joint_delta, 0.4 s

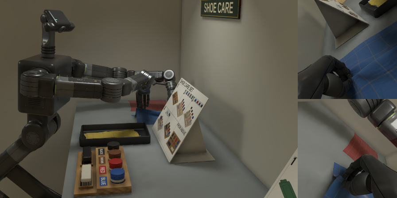R joints 88 -12 -85 56 106 -61 -43, 442 246 61, -1 3 -100, -25 97 3, 1, tips 15 40 125, 21 56 125, 4 55 125, -12 50 122, -28 52 109. L joints 76 38 -60 48 102 -76 -68, 623 292 20, 1 -2 -100, -34 94 -2, 0, tips 17 -45 122, 23 -58 125, 4 -57 124, -13 -55 122, -28 -57 110. Torso joints 235. Base. Camera 634 -1601 602, -7 96 -25, 100 8 0

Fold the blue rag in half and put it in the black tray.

R500500500500500500500499t500501500i500499500m500499500r500500500l500500500 L519505505511498477513500t501485494i498512496m500505498r500501500l500501500 B500500500
